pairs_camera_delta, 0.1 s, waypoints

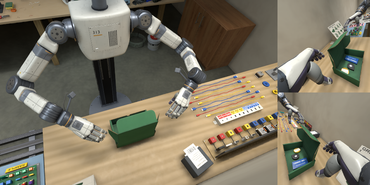R -201 178 808, 35 39 85, 82 31 -48, 80, tips 15 -1 124, 21 94 125, 4 94 125, -13 95 121, -27 92 108. L 167 85 905, -48 60 63, 27 -59 76, 80, tips 15 1 124, 21 -94 126, 4 -94 125, -13 -95 122, -27 -95 107. Base. Camera 1002, 7 -58 -81

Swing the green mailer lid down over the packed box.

R: position x=+29 y=+6 z=-6 rotation rx=-6.3 ry=+0.5 rz=-18.4 grip=+1 thumb thumb_x=+0 thumb_y=+0 thumb_z=+0 index index_x=+0 index_y=+0 index_z=+0 middle middle_x=+0 middle_y=+0 middle_z=+0 ring ring_x=+0 ring_y=+0 ring_z=+0 little little_x=-1 little_y=+3 little_z=-2 | L: position x=-17 y=+18 z=-17 rotation rx=-13.4 ry=+4.7 rz=+13.0 grip=-1 thumb thumb_x=+0 thumb_y=+0 thumb_z=+0 index index_x=+0 index_y=+0 index_z=+0 middle middle_x=+0 middle_y=+0 middle_z=+0 ring ring_x=+0 ring_y=+0 ring_z=+0 little little_x=+0 little_y=+0 little_z=+0 | base forward=+0 left=+0 turn_left=+0.0
